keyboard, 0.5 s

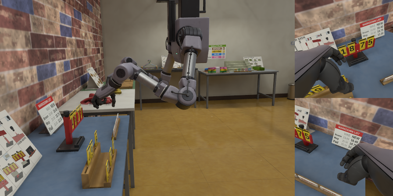R -260 287 1760, 3 93 -37, -100 1 -5, 20, tips 15 29 125, 22 64 125, 5 64 125, -11 40 66, -27 38 59. L -225 287 1228, -3 93 37, 100 0 6, 64, tips 15 -7 124, 24 -86 125, 5 -86 125, -11 -40 66, -27 -38 59. Base. Camera 551, -1 21 98, 100 3 0

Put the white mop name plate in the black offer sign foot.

B 81 31 12.6
